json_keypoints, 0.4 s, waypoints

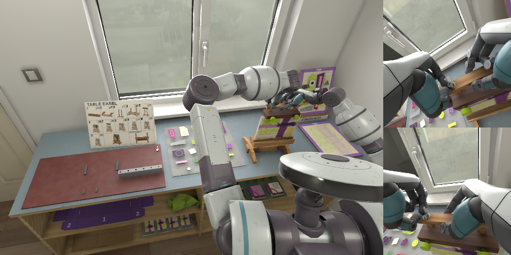R 823 -147 371, -3 71 -71, 99 11 7, 9, tips 22 38 152, 24 77 154, 9 56 79. L 802 -70 377, 0 1 -100, -97 -26 0, 0, tips 25 -49 129, 27 -74 134, 9 -54 88. Base. Camera -215 347 1112, 75 0 -67, 2 -100 2
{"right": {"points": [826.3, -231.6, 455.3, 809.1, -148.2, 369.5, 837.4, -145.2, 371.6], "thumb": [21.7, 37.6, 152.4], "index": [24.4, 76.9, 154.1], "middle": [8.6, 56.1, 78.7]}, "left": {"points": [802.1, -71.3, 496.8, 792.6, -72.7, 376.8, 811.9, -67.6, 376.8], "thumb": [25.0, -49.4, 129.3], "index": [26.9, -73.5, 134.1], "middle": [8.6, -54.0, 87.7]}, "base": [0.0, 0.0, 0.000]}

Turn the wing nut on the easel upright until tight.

{"right": {"points": [827.0, -233.8, 455.1, 813.4, -149.8, 369.8, 833.2, -147.5, 371.3], "thumb": [26.8, 68.7, 140.4], "index": [29.1, 46.9, 141.4], "middle": [8.6, 55.2, 78.6]}, "left": {"points": [802.2, -70.6, 496.8, 790.8, -72.4, 376.8, 813.7, -67.9, 376.8], "thumb": [24.7, -41.0, 132.8], "index": [26.8, -75.1, 135.4], "middle": [8.6, -54.1, 92.0]}, "base": [-0.1, -0.1, 0.000]}
